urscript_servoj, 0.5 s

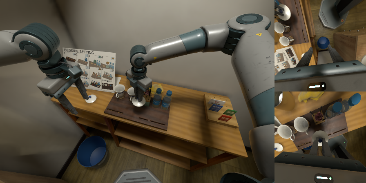R joints 101 21 -107 112 -85 75 139, 519 -40 170, -1 -1 -100, -78 -63 1, 16. L joints 96 50 -79 136 104 -98 156, 421 218 277, 0 0 -100, -93 36 0, 68. Torso joints 731. Base. Camera 135 -4 655, 67 -5 -74, -7 -100 0
servoj([1.7658, 0.3672, -1.8594, 1.9505, -1.4751, 1.3079, 2.4342]) # right
rq_move(224) # right
servoj([1.6705, 0.8731, -1.3737, 2.3707, 1.8116, -1.7132, 2.7228]) # left
rq_move(120) # left
set_torso([0.731])
set_base([0.000, 0.000, 0.0000])

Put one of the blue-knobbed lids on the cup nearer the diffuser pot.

servoj([1.7336, 0.2507, -1.8334, 1.5567, -1.4082, 1.3528, 2.1586]) # right
rq_move(232) # right
servoj([1.6715, 0.8728, -1.3728, 2.3702, 1.8137, -1.7131, 2.7230]) # left
set_base([0.000, 0.000, -0.0001])
